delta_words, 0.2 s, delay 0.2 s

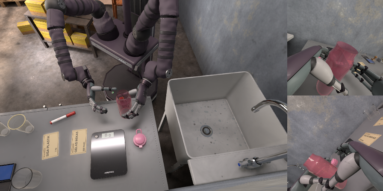R -162 725 415, 95 4 -30, -30 0 -95, 113, tips 15 -22 138, 21 106 141, 4 107 141, -13 107 136, -28 109 119. L -98 737 385, -82 51 -26, -26 6 96, 108, tips 15 19 139, 21 -103 140, 4 -104 140, -13 -104 136, -27 -104 122. Camera 842, 1 86 52, 100 -2 0

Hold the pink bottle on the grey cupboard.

R close 1t500500500i500500500m500500500r500500500l500500500 L right 41 up 7 away 6 tipaway 2 close 1t500500500i500500500m500500500r500500500l500497499
